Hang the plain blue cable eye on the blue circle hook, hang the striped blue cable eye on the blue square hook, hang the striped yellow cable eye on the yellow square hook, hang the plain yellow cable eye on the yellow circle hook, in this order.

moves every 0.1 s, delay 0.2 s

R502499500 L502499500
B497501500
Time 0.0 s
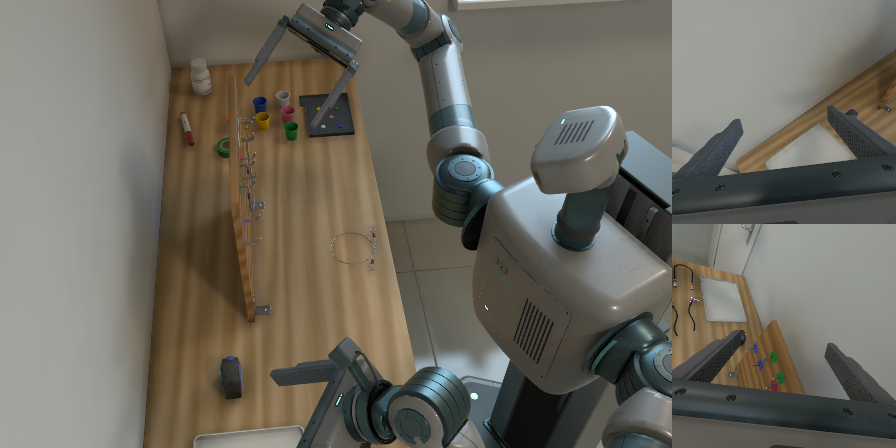C548 R475701504447549430416459535128e556726592 L473712357424560525537508592128e567727291

B488504500
B477508500
B466512500
B456516500
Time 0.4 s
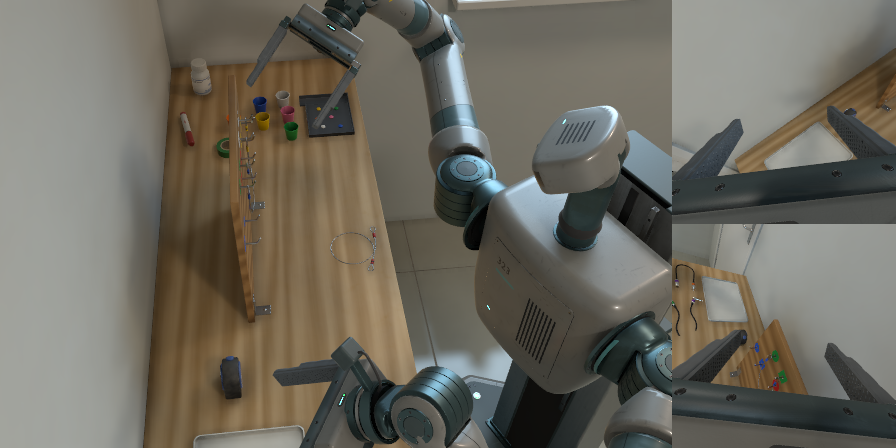C548 R479702505448549430416459535128e561726594 L477713358424560525537508592128e572727293

B448519500
B443520500
L500500499 B441521500
B440522500
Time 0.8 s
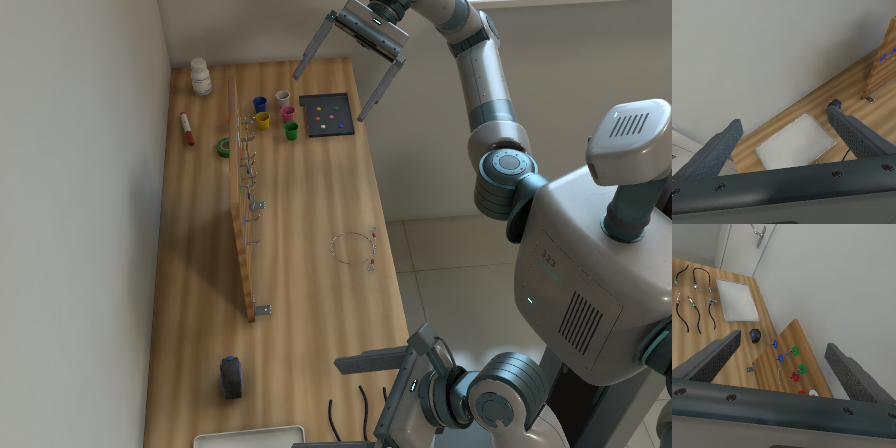C548 R499701509447549430416459535128e578726597 L498712362424560525537508592128e588727296

R500499499 B441521500
B444519500
B450518500
B458515500
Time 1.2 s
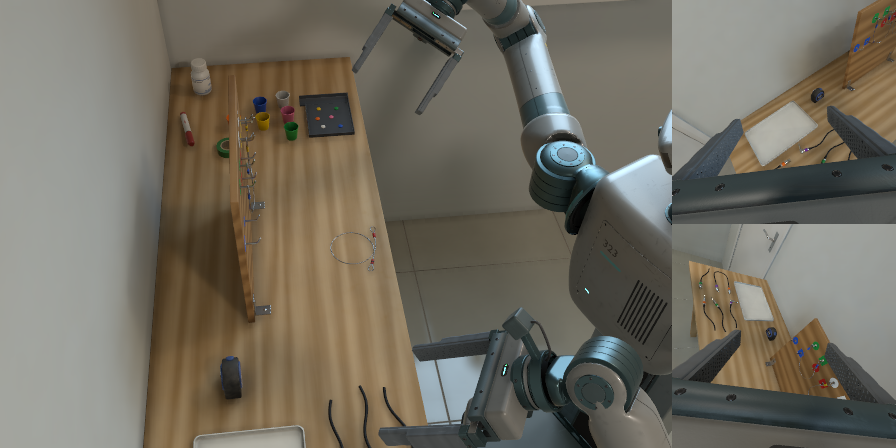C548 R526701515447549430416459535128e604726602 L525712367424560525537508592128e615727301

B468511500
B479507500
B491504500
hold
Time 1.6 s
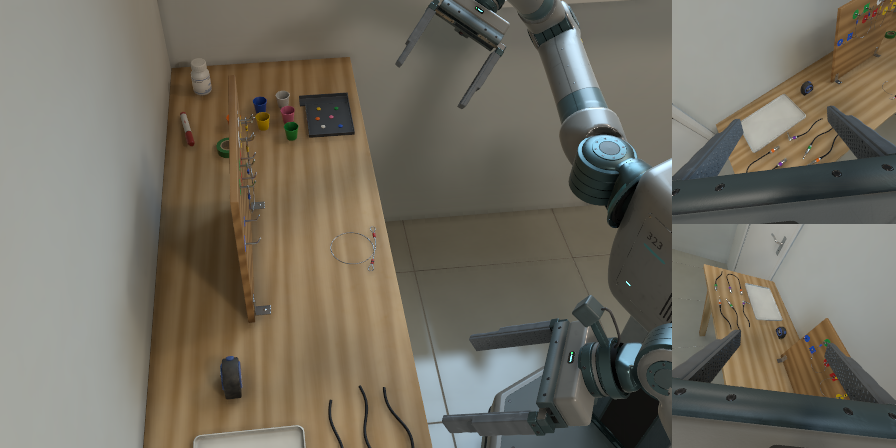C548 R544701518447548430416459535128e623726606 L543712371424560525537508592128e634727306

hold
hold
hold
hold
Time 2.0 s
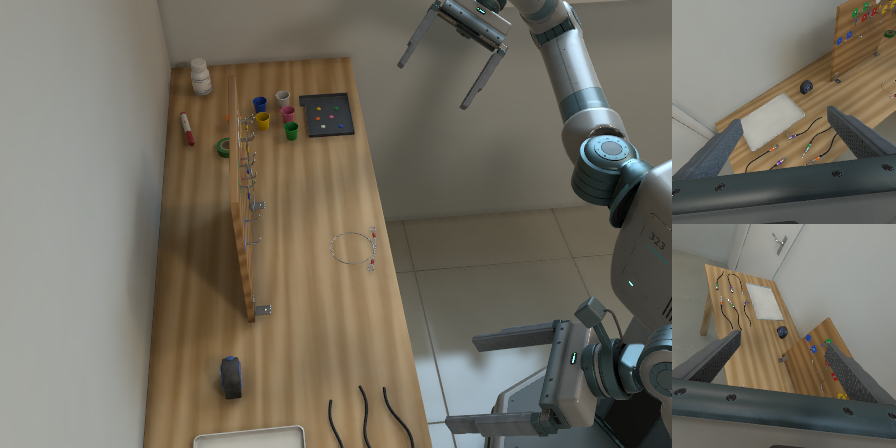C548 R544701518447549430416459535128e626726607 L543712371424560525537508592128e637727306

hold
hold
hold
hold
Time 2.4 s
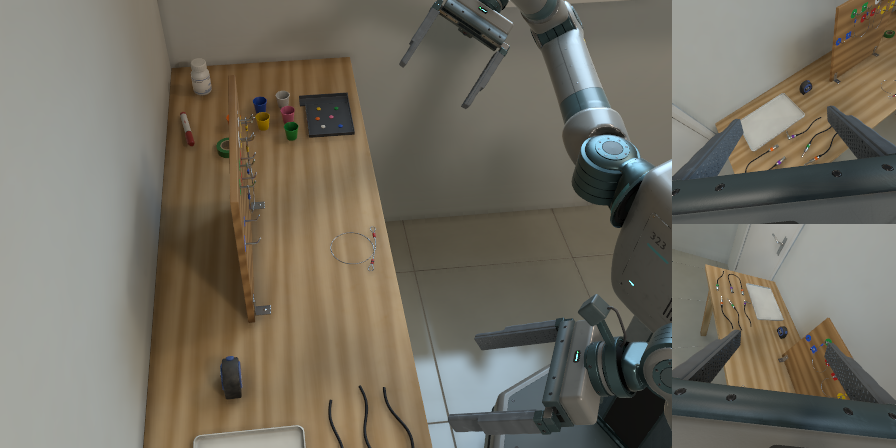C548 R545701518447549430416459535128e626726607 L544712371424560525537508592128e637727306

hold
R497503503501502501496
R490510508502505502486
R479520515504510503500
R469529522505514505487
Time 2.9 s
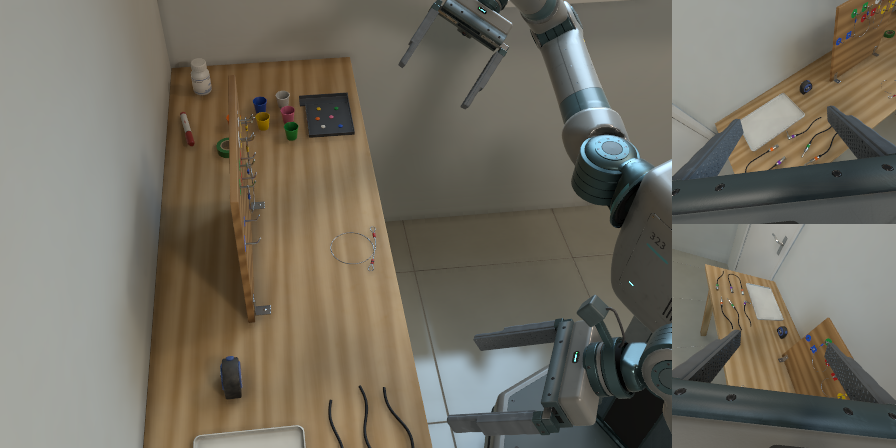C548 R544701519447549431416459535125e626726607 L544712371424560525537508592128e637727306

R460537528506518506500
R454541531506520506487
R450544531505520506500
R448545528503520506486
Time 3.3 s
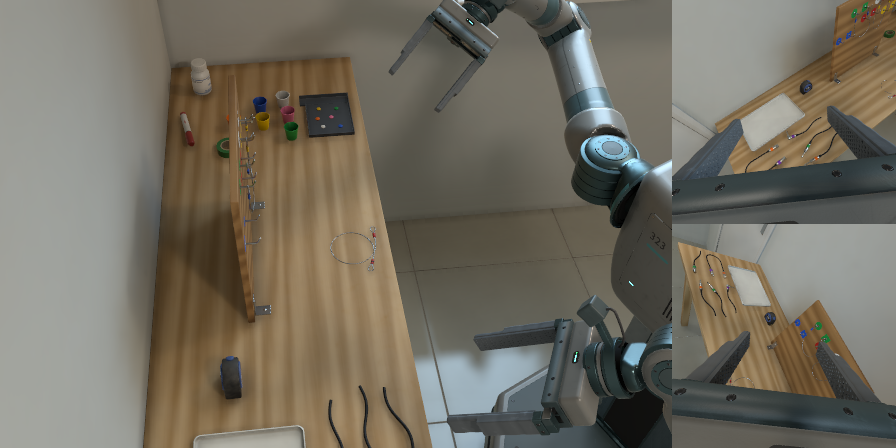C548 R533711526434549443425452546089e633727607 L544712371424560525537508592128e637727306

R446545524500519505500e497494500
R446544518497519504484e483497500
R445543510494517504500e470502500
R444542501490516503484e457512500
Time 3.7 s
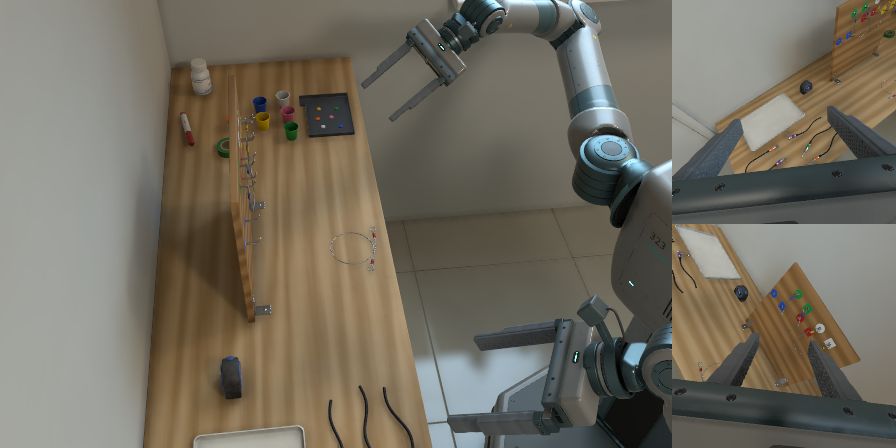C548 R518724534422547458437448557074e635725607 L544712371424560525537508592128e637727306

R444539489486515502500
R444535479483515500487
R447528468481515498500
R450520460481515496497
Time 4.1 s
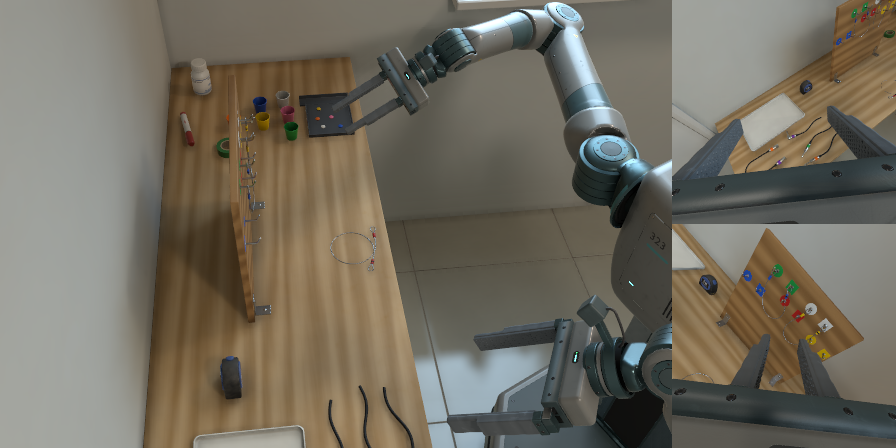C548 R499738536415541468450452573042e624728607 L544712371424560525537508592128e637727306

R454512453482515494500
R458506448483516492500
R463500445484517491500
R468496443485517490500
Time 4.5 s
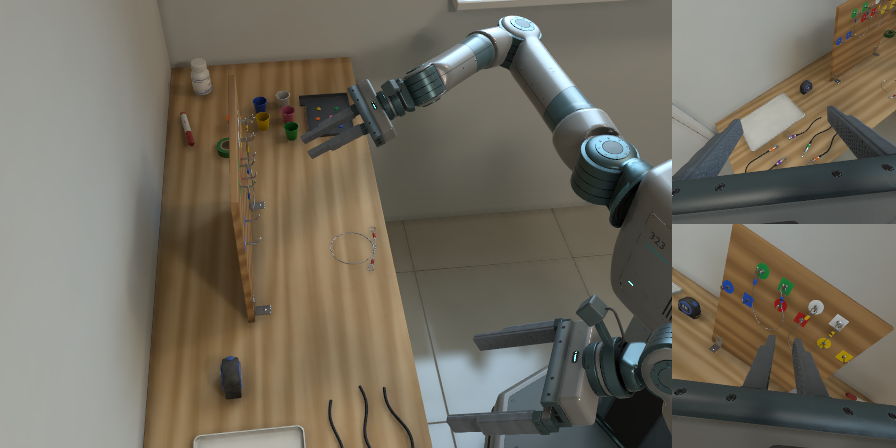C548 R481747522412540475463473589026e593734601 L543712371424560525537508592128e637727306

R473492444487517489500
R478490447489516489500
R484490457492513491500
R490492468495510493500
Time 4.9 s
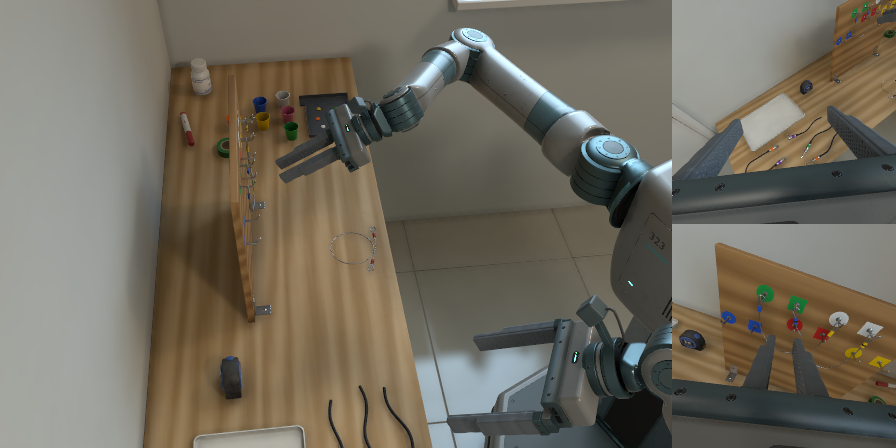C548 R470746505413547484478492597026e565733586 L543712371424560525537508592128e637727306

R496495481497506496500
hold
hold
hold
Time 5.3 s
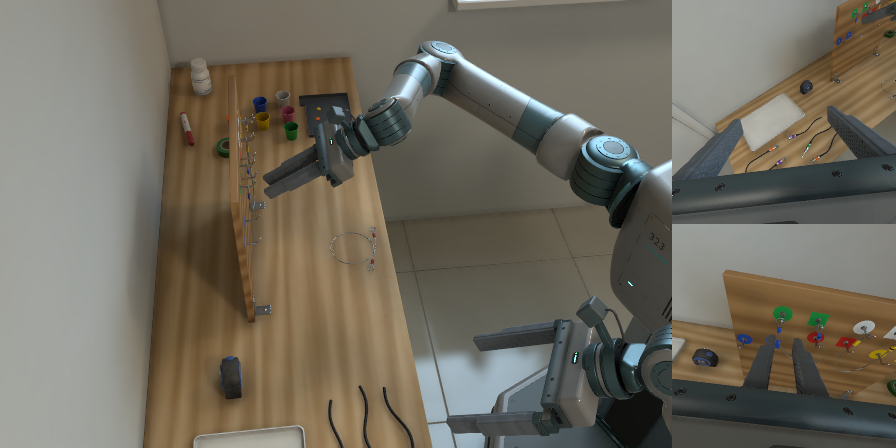C548 R466745495416553490488499599026e555732577 L543712371424560525537508592128e637727306

R501498499
hold
hold
hold
R502498500
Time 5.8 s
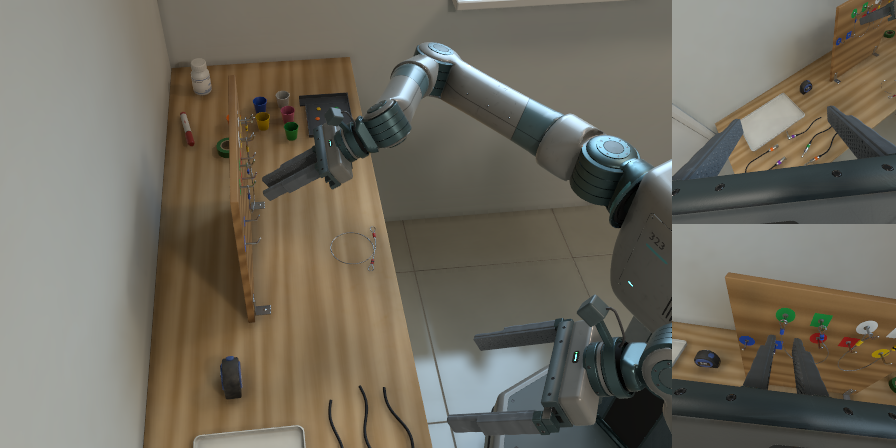C548 R466744494416553491489500599026e554732576 L544712371424560525537508592128e637727306

R503497500
hold
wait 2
R497500498500500501497
R492502496499500503495
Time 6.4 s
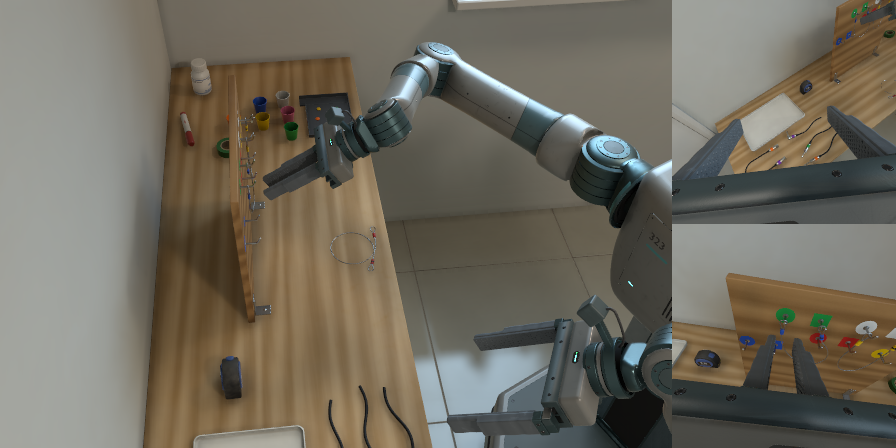C548 R466744494416553491489500599026e554732576 L544712371424560525537508592128e637727306

R487505495499500504500
R484507494499500504500
R484507496
R486506496e495500494
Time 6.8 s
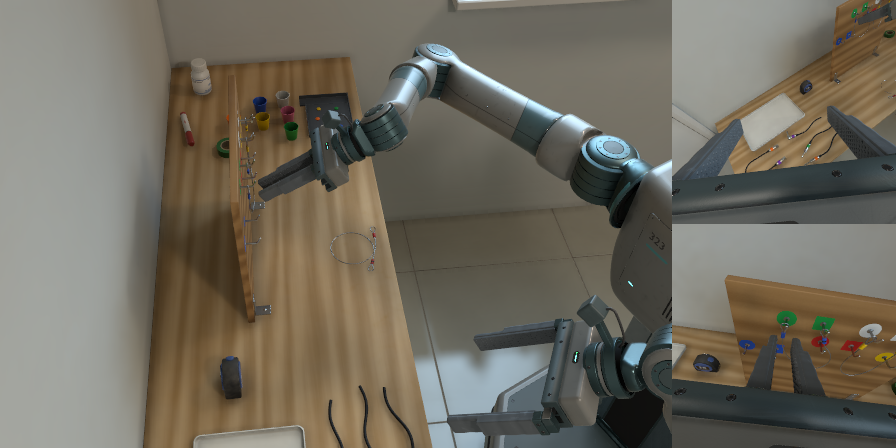C548 R463746493414550490489500599021e553733575 L544712371424560525537508592128e637727306

R488506498e496499496
R490504498
R493502499
R497501499
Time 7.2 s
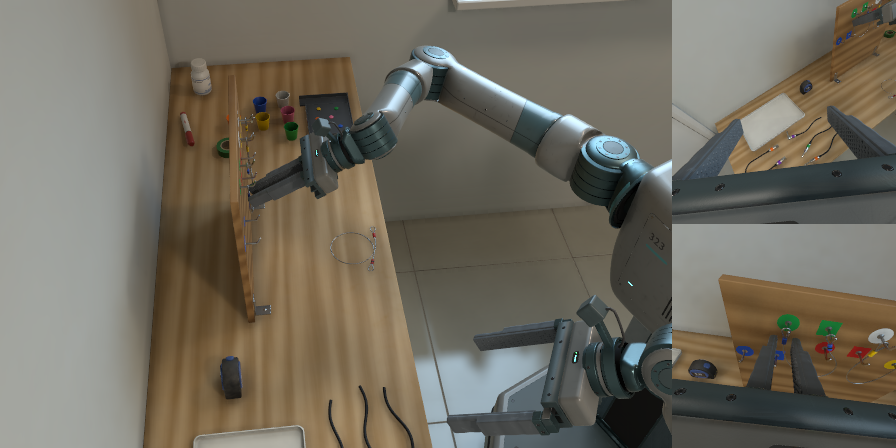C548 R458748492413549490489500599021e552733574 L543712371424560525537508592128e637727306

hold
R501499499500500501479
hold
hold
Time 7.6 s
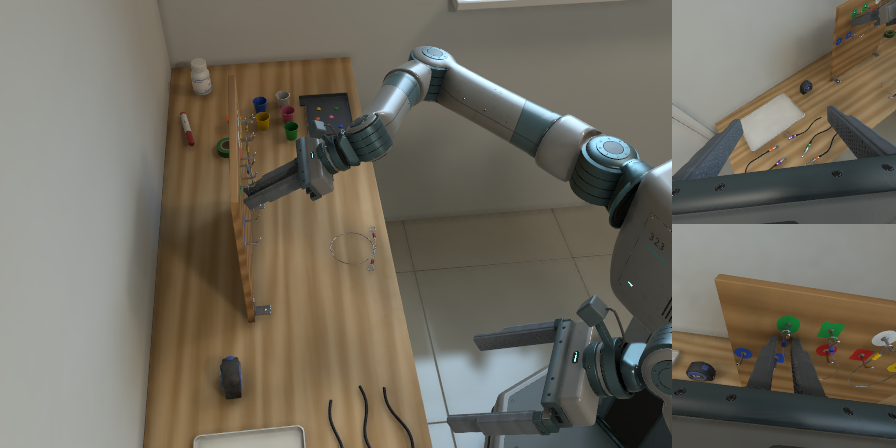C548 R457749492413549490489500599021e552733573 L543712371424560525537508592128e637727306

R502498500
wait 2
R505497501501500492500
R508497502501501485500
R510496502502501479500
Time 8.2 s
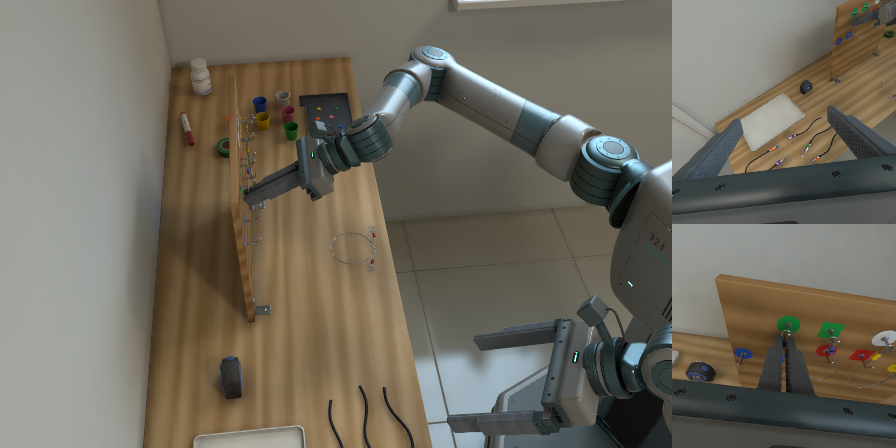C548 R457749492413549490489500599006e552733573 L544712371424560525537508592128e637727306

R511497501502501478500
R511496500502501481500
R511496500502501484500
R510493500502501490500
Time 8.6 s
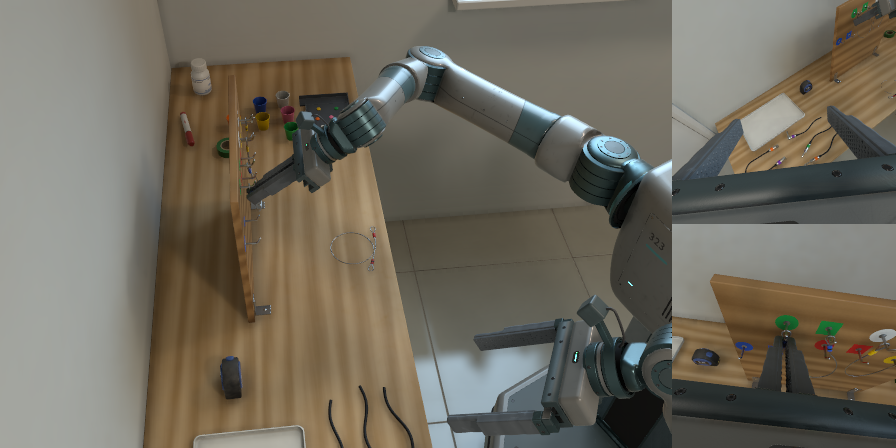C548 R459748493424564492490501599006e549731570 L544712371424560525537508592128e637727306

R509492501501500494500
R507489500
R507489501500500499500
R509490500
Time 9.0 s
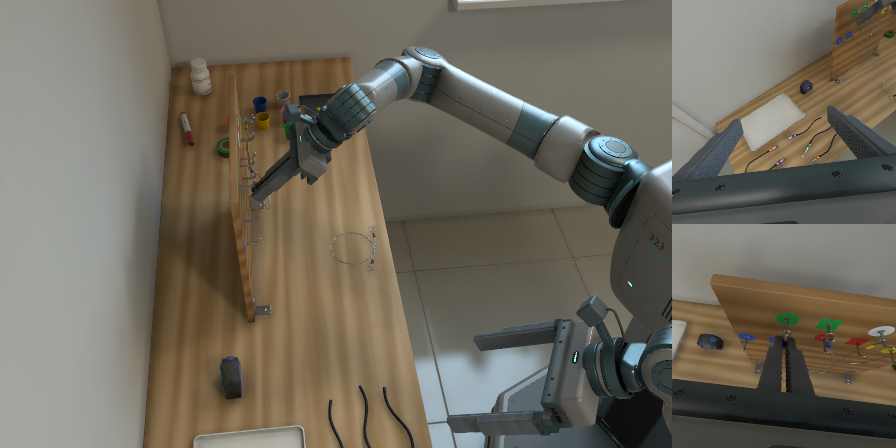C548 R462747493433574494491500600006e546728566 L543712371424560525537508592128e637727306

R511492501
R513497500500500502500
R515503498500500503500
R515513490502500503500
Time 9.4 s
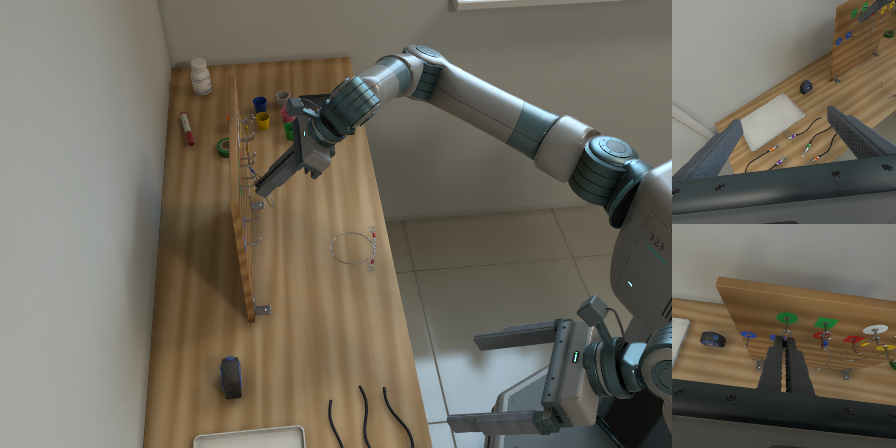C548 R464744493434575494491500600006e546727566 L544712371424560525537508592128e637727306

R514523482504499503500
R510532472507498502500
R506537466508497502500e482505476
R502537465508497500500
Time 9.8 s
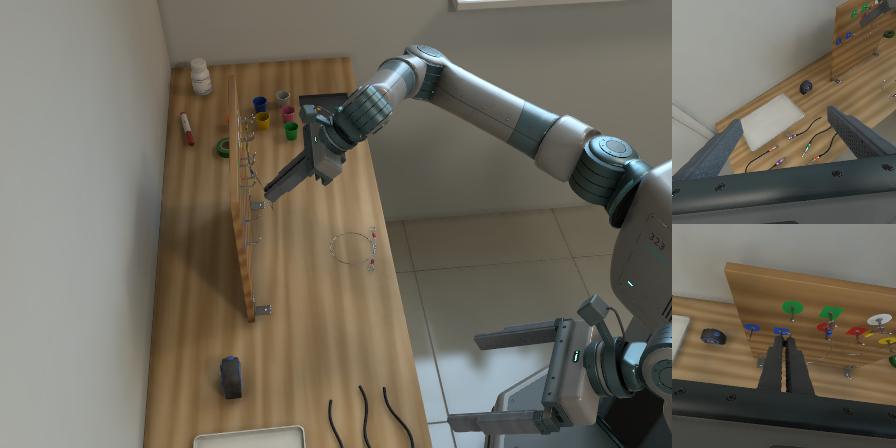C548 R468748491432573495490498600006e546728567 L544712371424560525537508592128e637727306

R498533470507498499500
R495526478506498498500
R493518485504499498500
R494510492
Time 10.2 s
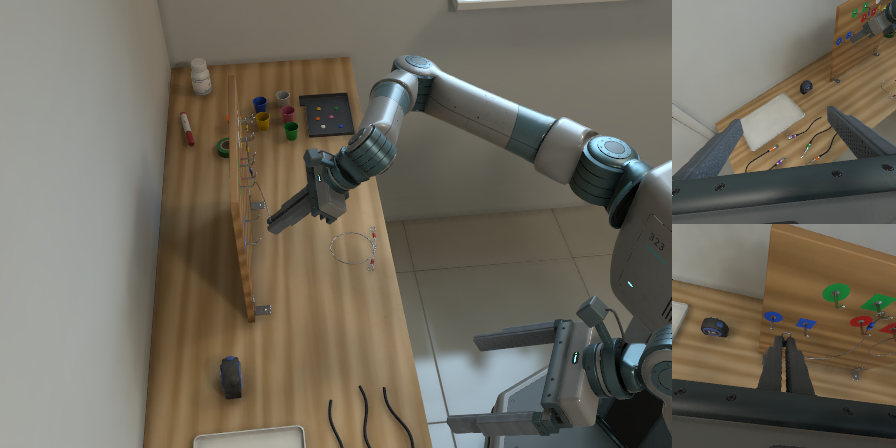C548 R469759481431573499488489599006e541730560 L543712371424560525537508592128e637727306

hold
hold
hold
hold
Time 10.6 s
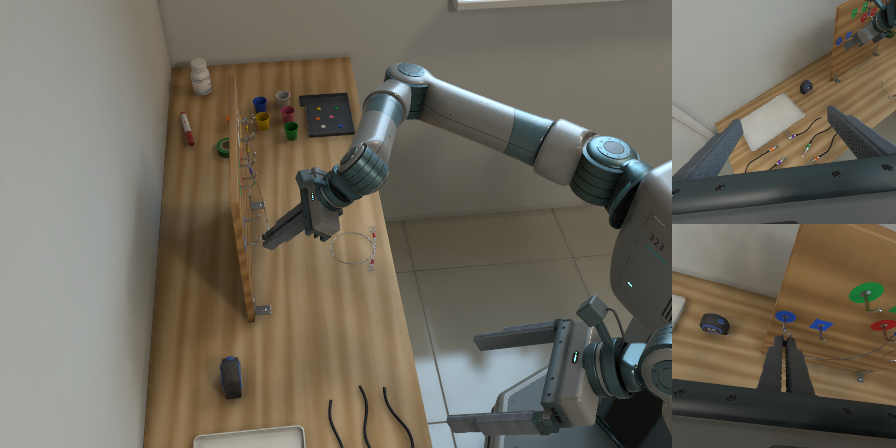C548 R466764477433574501487486598006e538731555 L543712371424560525537508592128e637727306

R499501499501502493500
R497503498501505488500
R496504497502505486500
R496506497502503488500
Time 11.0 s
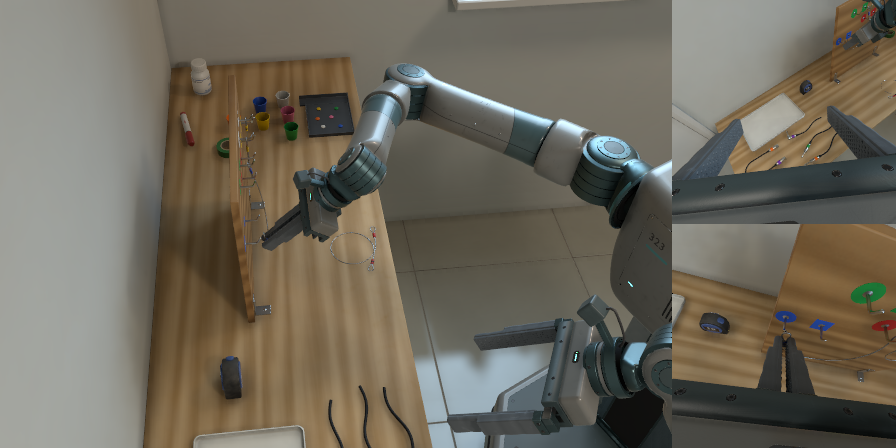C548 R466765477435576502487486598006e538731555 L544712371424560525537508592128e637727306

R497506499502501494500
R497506500503499499500
R497505501504498504500
R495504501506498509500
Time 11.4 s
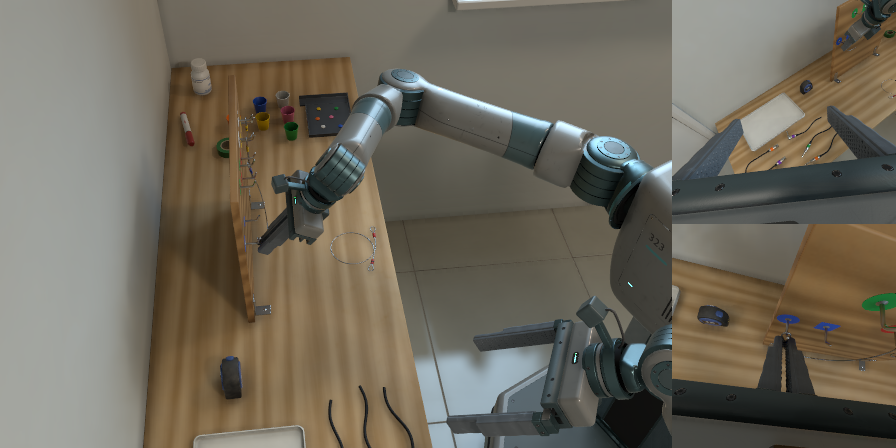C548 R464767476445583506489485598006e534730549 L543712371424560525537508592128e637727306

R494503501507498513500
R493502502508498517500
R493500502509498519500
R493499502510498520500
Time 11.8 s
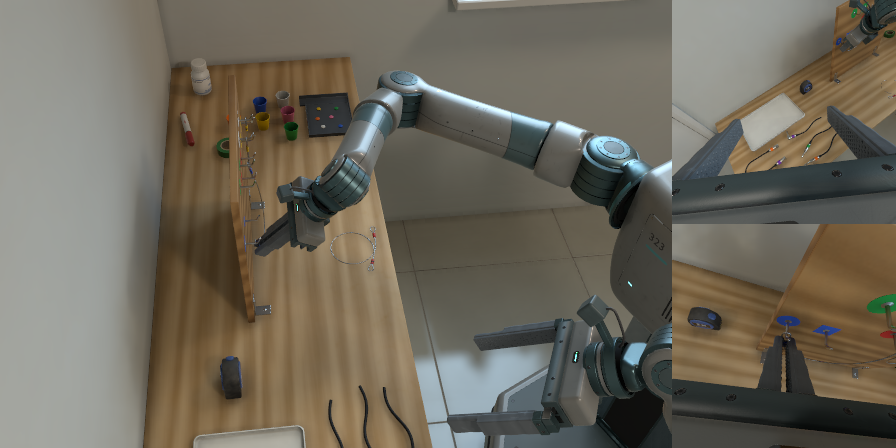C548 R462769477437577510489478597006e534731548 L544712371424560525537508592128e637727306

R496498501508499515500
hold
R500498499
hold
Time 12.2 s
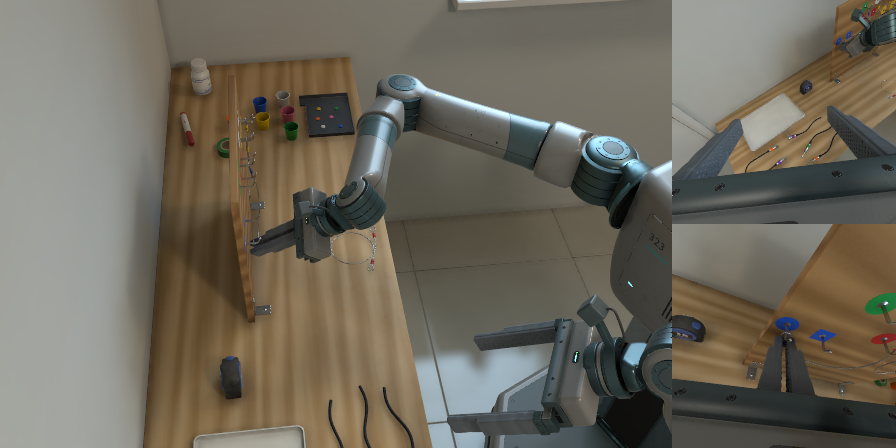C548 R460769477423562516492467594006e534734549 L544712371424560525537508592128e637727306

hold
hold
R501498500500500500540
R501498500500500500540e499497498
R501498500500500500531
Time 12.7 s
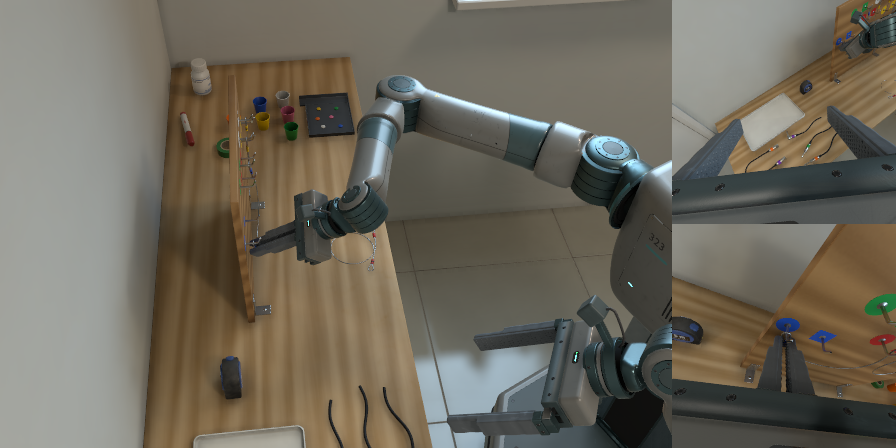C548 R459769477422561516493466594008e534734548 L544712371424560525537508592128e637727306

hold
R502499500
hold
R506499500
